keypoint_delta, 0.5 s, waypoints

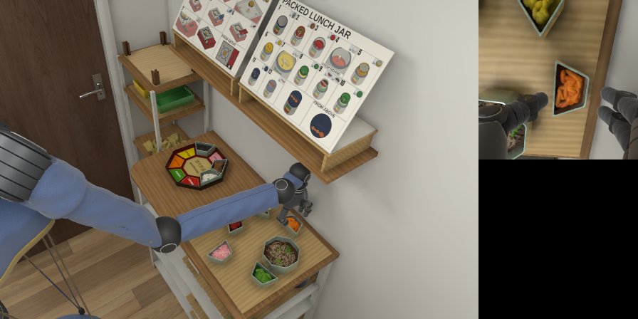R 260 1285 1013, 1 100 1, 79 -1 61, 74, tips 0 -26 177, 15 70 178, -15 70 178. Base. Camera 1369, 3 69 72, 100 -4 0

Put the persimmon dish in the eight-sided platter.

R495533501505501502498501497t500499500i500500500m500500500 B500500500
